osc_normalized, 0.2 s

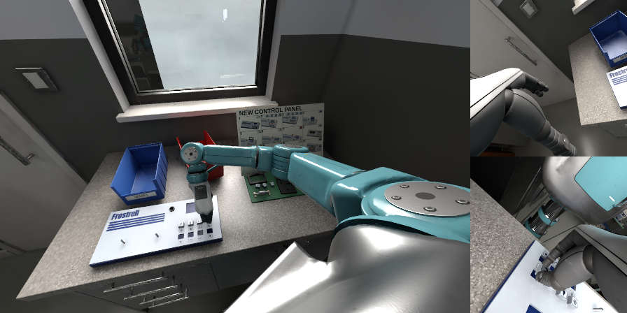R 374 -140 60, 0 1 -100, -90 44 0, 3, tips 15 35 124, 16 59 125, 7 45 63. L 419 320 352, 0 0 -100, -100 0 0, 96, tips 15 12 123, 21 -106 124, 4 -106 125. Base. Head -37 41. Camera 105 -50 566, 60 -45 -66, -60 -80 0

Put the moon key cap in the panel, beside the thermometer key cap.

[0.003, -0.007, -0.024, 0.020, 0.050, -0.006, 1.00, 0.000, 0.000, 0.000, 0.000, 0.000, 0.000, 0.000, 0.000, 0.000, 0.000, 0.000, 0.000, 0.000, 0.000, 0.000, -1.00, 0.000, 0.000, 0.000, 0.000, 0.000, 0.000, 0.000, 0.000, 0.000, 0.000, 0.000, 0.000, 0.000, 0.000]
